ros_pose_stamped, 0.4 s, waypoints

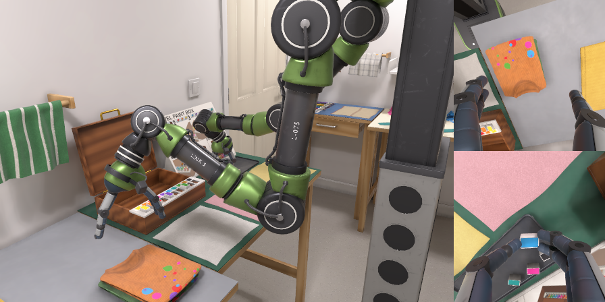R 607 -266 52, 0 0 -100, 62 79 0, 24, tips 0 -21 144, 12 21 146, -12 20 146. L 417 399 210, 0 0 -100, 34 94 0, 126, tips 0 75 145, 12 -74 147, -12 -74 147. Base. Camera -167 873 640, 52 -78 -34, -84 -54 -2
right_pose: {position: {x: 0.6069, y: -0.2657, z: 0.0517}, orientation: {x: 0.326, y: 0.945, z: 0.001, w: 0.001}}
right_gripper: {position: 0.0244}
right_thumb: {thumb_x: 0.0000, thumb_y: -0.0210, thumb_z: 0.1444}
right_index: {index_x: 0.0115, index_y: 0.0210, index_z: 0.1463}
right_middle: {middle_x: -0.0115, middle_y: 0.0200, middle_z: 0.1465}
left_pose: {position: {x: 0.4173, y: 0.3992, z: 0.2095}, orientation: {x: 0.175, y: 0.985, z: -0.001, w: 0.001}}
left_gripper: {position: 0.1261}
left_thumb: {thumb_x: 0.0000, thumb_y: 0.0752, thumb_z: 0.1454}
left_index: {index_x: 0.0115, index_y: -0.0741, index_z: 0.1465}
left_middle: {middle_x: -0.0115, middle_y: -0.0741, middle_z: 0.1465}
base: {forward: 0.0000, left: 0.0000, turn_left: 0.000}

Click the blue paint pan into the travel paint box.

right_pose: {position: {x: 0.6087, y: -0.2040, z: 0.1019}, orientation: {x: 0.093, y: 0.996, z: 0.001, w: 0.001}}
right_gripper: {position: 0.0098}
right_thumb: {thumb_x: 0.0000, thumb_y: -0.0059, thumb_z: 0.1392}
right_index: {index_x: 0.0115, index_y: 0.0081, index_z: 0.1423}
right_middle: {middle_x: -0.0115, middle_y: 0.0081, middle_z: 0.1427}
left_pose: {position: {x: 0.4173, y: 0.3995, z: 0.2094}, orientation: {x: 0.175, y: 0.985, z: -0.001, w: 0.001}}
